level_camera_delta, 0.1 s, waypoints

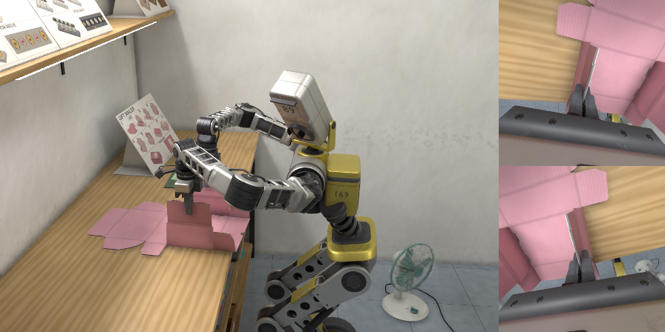R -147 728 1640, -1 100 -6, 19 6 98, 2. L -188 728 1430, 1 100 6, 19 -6 98, 2. Base. Camera 863, 0 37 93, 100 0 0

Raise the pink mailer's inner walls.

R509504544478500504498 L491504457521500495498 B500500500
